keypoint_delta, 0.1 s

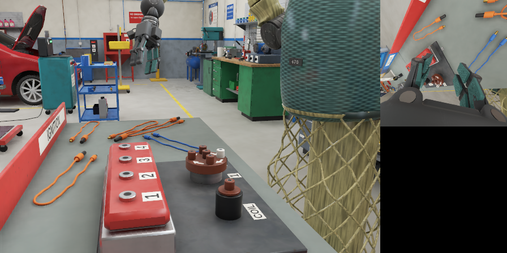R -157 87 1164, -9 85 -51, 59 46 67, 59. Base. Camera 384, 0 25 97, 100 0 0

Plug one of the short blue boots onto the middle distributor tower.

R488507497527515510507502520 B500500500
